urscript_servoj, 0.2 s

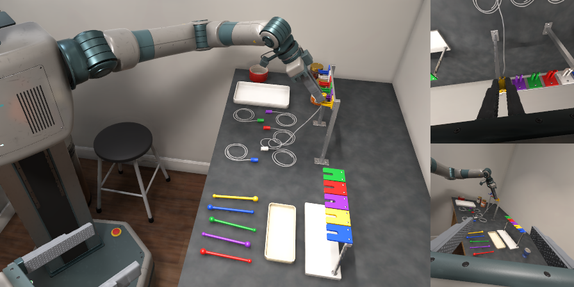R joints 55 23 -27 91 -66 75 -57, 629 -6 403, -12 98 -14, 97 15 19, 128. L joints -41 73 61 106 -124 81 -140, 459 796 275, 47 42 -77, -67 75 0, 15. Torso joints 732. Camera 999 -80 941, -58 47 -67, 63 77 0
servoj([0.9642, 0.3993, -0.4731, 1.5870, -1.1469, 1.3141, -0.9885]) # right
rq_move(0) # right
servoj([-0.7120, 1.2690, 1.0594, 1.8455, -2.1591, 1.4084, -2.4502]) # left
rq_move(226) # left
set_torso([0.732])

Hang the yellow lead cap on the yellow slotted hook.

servoj([-0.7095, 1.2873, 1.0389, 1.8108, -2.1609, 1.3774, -2.4542]) # left
rq_move(255) # left
